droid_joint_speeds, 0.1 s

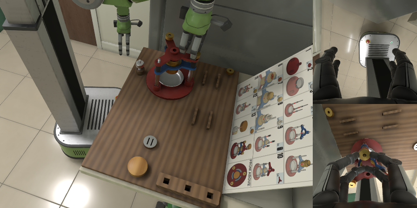R joints 11 -27 84 56 120 148 -135, 452 -268 1034, 0 0 -100, -44 -90 0, 21, tips 19 -19 146, 18 18 146, -18 6 141, -18 -5 140. L joints -16 -30 1 95 158 78 -96, 208 161 696, 0 0 -100, 0 -100 0, 126, tips 18 74 147, 18 -74 147, -18 -74 147, -18 74 147. Torso joints 828. Base. Camera 302 -825 1526, 6 58 -81, 100 -2 6

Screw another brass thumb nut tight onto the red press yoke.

[-0.07, 0.17, -0.18, -0.03, 0.08, -0.10, 2.40, 0.95, 0.000, -0.004, 0.016, 0.000, 0.007, 0.017, 0.000, 0.010, 0.009, 0.000, -0.011, 0.018, 0.00, 0.06, -0.04, -0.10, 0.04, -0.10, 0.03, 0.00, 0.000, 0.000, 0.000, 0.000, 0.000, 0.000, 0.000, 0.000, 0.000, 0.000, 0.000, 0.000, 0.027, 0.000, 0.000, 0.00]
